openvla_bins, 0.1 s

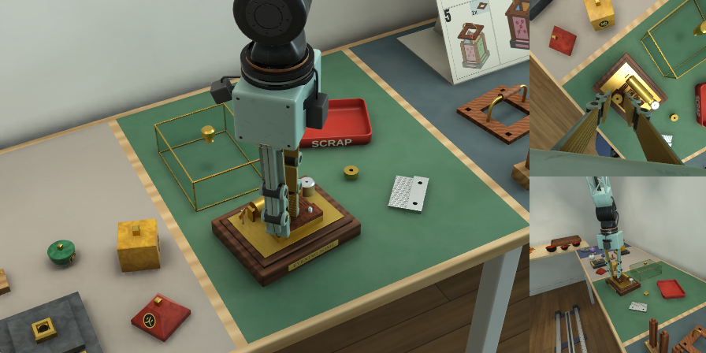R 25 49 1130, 4 75 66, 31 -63 71, 32. Camera 862, -4 -75 -66

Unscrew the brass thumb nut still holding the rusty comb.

128 128 128 129 151 148 47
